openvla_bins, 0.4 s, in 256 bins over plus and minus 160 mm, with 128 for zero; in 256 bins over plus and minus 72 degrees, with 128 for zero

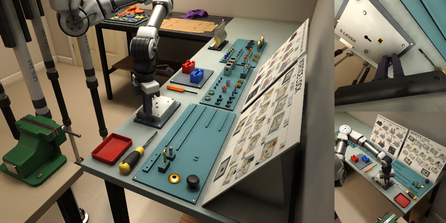R -70 -7 885, 2 83 56, 51 48 -71, 13. Camera 529, -2 -83 -56

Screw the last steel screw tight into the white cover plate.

128 128 128 128 128 128 0
